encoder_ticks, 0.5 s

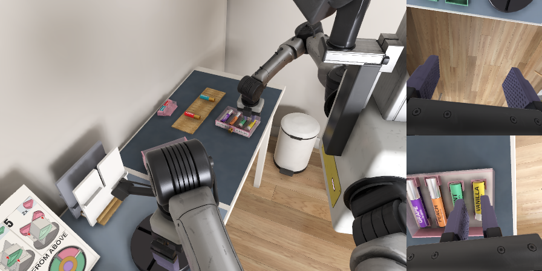R joints 79 85 -104 135 65 -88 -20, 294 -421 57, -8 -26 -96, -96 27 0, 21. L joints 122 63 -94 119 -66 103 40, 401 299 364, 2 0 -100, -32 -95 0, 94. Torso joints 368. Base. Camera 322 538 834, 13 -72 -68, -99 -16 -1
2945,3021,865,3590,2793,1046,1817,21,3432,2761,975,3402,1294,3219,2504,94,368,0,0,2048

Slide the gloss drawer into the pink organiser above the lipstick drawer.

2957,3031,894,3589,2798,1088,1570,10,3432,2761,975,3402,1294,3219,2504,94,368,0,0,2048
